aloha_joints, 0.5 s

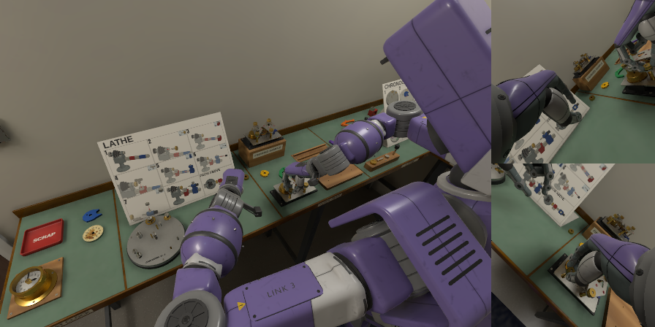R joints 108 17 -101 115 42 -79 90, 440 73 76, -1 0 -100, 96 27 0, 9, tips 14 36 124, 24 60 125, 6 60 125, -10 42 56. L joints 49 85 -43 121 51 -15 23, 494 264 121, 41 -18 -89, -76 47 -44, 11, tips 15 -28 124, 16 -66 125, 7 -44 74, -10 -40 66. Torso joints 446. Base. Camera 1 477 713, 67 -33 -67, -44 -90 0
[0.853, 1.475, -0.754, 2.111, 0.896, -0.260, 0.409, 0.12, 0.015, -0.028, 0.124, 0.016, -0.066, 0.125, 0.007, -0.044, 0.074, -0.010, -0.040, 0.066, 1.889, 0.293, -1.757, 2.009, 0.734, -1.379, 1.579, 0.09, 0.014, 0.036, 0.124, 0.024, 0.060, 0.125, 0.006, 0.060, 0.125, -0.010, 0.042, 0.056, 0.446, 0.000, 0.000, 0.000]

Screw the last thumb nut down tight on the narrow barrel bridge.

[0.853, 1.475, -0.756, 2.109, 0.896, -0.259, 0.407, 0.12, 0.015, -0.028, 0.124, 0.015, -0.066, 0.125, 0.007, -0.044, 0.074, -0.010, -0.040, 0.066, 1.841, 0.157, -1.715, 1.921, 0.764, -1.688, 1.911, 0.00, 0.019, 0.049, 0.120, 0.022, 0.051, 0.122, 0.006, 0.053, 0.122, -0.010, 0.043, 0.055, 0.446, 0.000, 0.000, 0.000]
